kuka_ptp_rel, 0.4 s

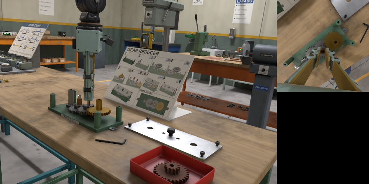R joints 13 26 123 0 31 33, 620 -133 104, 0 0 -100, -72 -70 0, 18. Torso joints 81. Base. Camera 37 -883 356, 74 63 -24, 66 -75 7

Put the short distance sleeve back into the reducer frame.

PTP_REL {A1 -0.01, A2 0.19, A3 0.04, A4 0.00, A5 -0.23, A6 0.01}
GRIP(0.0)
